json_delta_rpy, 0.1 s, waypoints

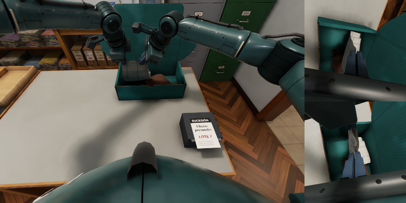R 616 15 175, 36 48 -80, 92 -1 40, 3. L 621 93 176, 42 -3 -91, 91 0 42, 2. Base. Head -3 49. Camera 107 -4 490, 66 -3 -75, -5 -100 0

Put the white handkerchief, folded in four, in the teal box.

{"right": {"position": {"x": -37.2, "y": 0.0, "z": -37.1}, "rotation": {"roll": -0.2, "pitch": 4.9, "yaw": 0.3}, "grip": 0.00}, "left": {"position": {"x": -37.5, "y": -0.3, "z": -38.1}, "rotation": {"roll": 0.1, "pitch": 5.0, "yaw": 0.0}, "grip": 0.00}, "base": {"forward": 0.1, "left": 0.0, "turn_left": 0.0}, "head": {"pan": -0.9, "tilt": 0.0}}
